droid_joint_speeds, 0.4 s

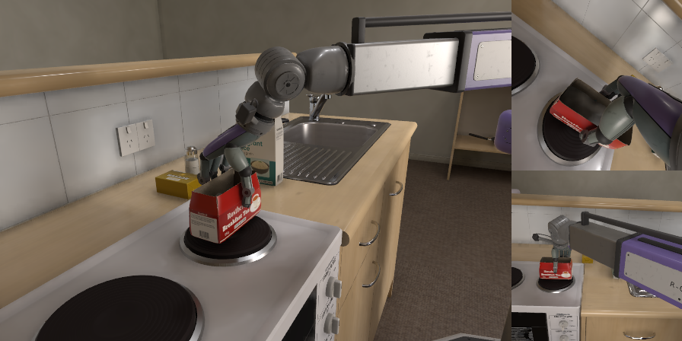R joints 1 88 166 -19 -63 50, 787 -48 81, 0 14 -99, 72 -68 -10, 61, tips 15 6 123, 21 81 123, 4 82 123, -13 81 120, -28 79 107. Torso joints 707. Camera 885 523 332, -25 -91 -33, -96 27 -3

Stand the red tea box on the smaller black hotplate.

[0.00, -0.03, 0.003, -0.01, 0.03, 0.01, 0.50, 0.000, 0.000, 0.000, 0.000, 0.000, 0.000, 0.000, 0.000, 0.000, 0.000, 0.000, 0.000, 0.000, 0.000, 0.000, 0.000]
